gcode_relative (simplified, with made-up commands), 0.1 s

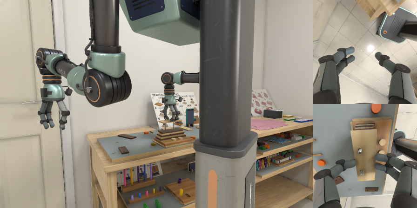R 311 -356 129, -4 1 -100, -92 40 4, 39, tips 0 -28 130, 12 28 131, -12 28 131. L 436 198 191, 0 0 -100, -96 -27 0, 48, tips 0 33 146, 12 -32 146, -12 -32 146. Base. Camera -258 481 326, 62 -78 -10, -78 -62 -2

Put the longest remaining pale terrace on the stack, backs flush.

T1 G91 G1 X-0.1 Y0.1 Z-8.6 A0.0 B0.0 C0.0 S24.3
T2 G91 G1 X0.0 Y0.0 Z0.0 A0.0 B0.0 C0.0 S48.8
